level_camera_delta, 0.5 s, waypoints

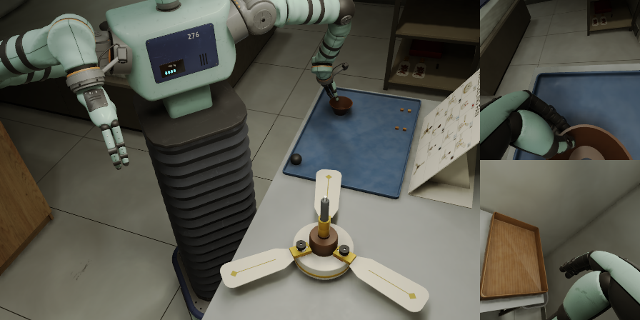R -280 527 640, 0 100 0, 38 0 -93, 81, tips 13 -10 103, 18 89 104, 3 90 105. L 286 1093 1526, 43 86 -28, 20 -39 -90, 1, tips 13 -31 105, 18 -46 105, 4 -44 106. Base. Camera 1938, -6 67 74, 100 10 0

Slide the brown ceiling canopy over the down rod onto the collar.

R500500500 L499476500500500500499t502479491i499513494m500508495 B500500500
